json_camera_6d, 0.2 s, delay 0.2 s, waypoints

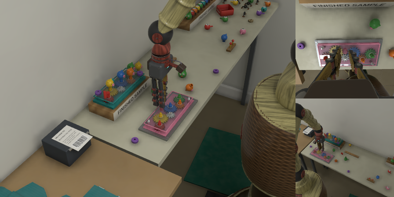R 51 4 1368, 3 79 61, 49 -55 68, 24. Base. Camera 931, -2 -78 -62
{"arm": {"position": [0.051, 0.004, 1.368], "rotation": [-0.870, -0.280, 0.405, 0.491, -0.548, 0.677], "gripper": 0.024}, "base": [0.000, 0.000, 0.000]}

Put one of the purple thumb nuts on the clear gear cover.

{"arm": {"position": [0.040, 0.010, 1.350], "rotation": [-0.952, -0.159, 0.263, 0.305, -0.597, 0.742], "gripper": 0.038}, "base": [0.000, 0.001, 0.000]}
